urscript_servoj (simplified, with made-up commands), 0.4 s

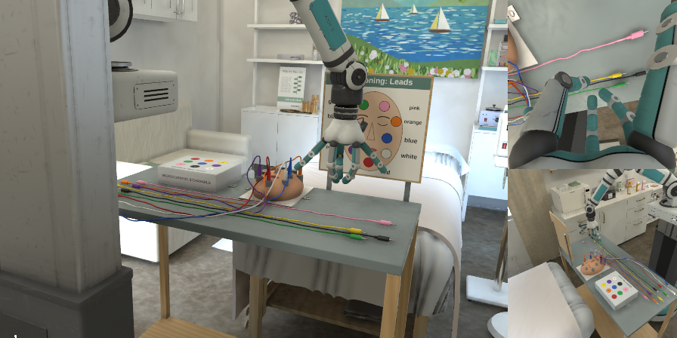R joints 39 52 91 1 37 121, 511 -361 126, 0 1 -100, -94 -34 0, 22, tips 0 -19 147, 112 -37 129, 11 16 147, -11 15 146, -109 -35 133. Torso joints 877. Base. Camera -589 -612 430, 88 40 -25, 41 -91 3
servoj([0.6784, 0.9138, 1.5851, 0.0105, 0.6429, 2.1102])
rq_move(219)
set_thumb([0.000, -0.019, 0.147])
set_index([0.112, -0.037, 0.129])
set_middle([0.011, 0.016, 0.147])
set_ring([-0.011, 0.015, 0.146])
set_little([-0.109, -0.035, 0.133])
set_torso([0.877])
set_base([0.000, 0.000, 0.0000])

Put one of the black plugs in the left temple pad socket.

servoj([0.8463, 1.0862, 1.4324, 0.0024, 0.6250, 2.2445])
set_thumb([0.000, -0.020, 0.146])
set_middle([0.012, 0.016, 0.146])
set_ring([-0.011, 0.016, 0.147])
set_little([-0.113, -0.037, 0.129])
set_base([0.000, 0.000, -0.0001])
